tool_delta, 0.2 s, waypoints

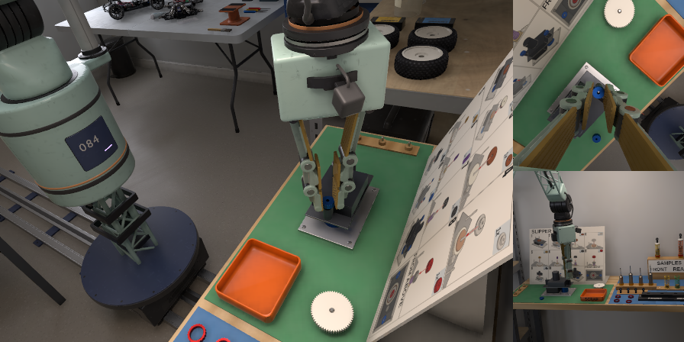R 56 374 367, 0 100 0, -100 0 -1, 19. Camera 475, -10 65 76, 99 15 0

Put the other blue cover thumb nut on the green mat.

R500500498500500463481
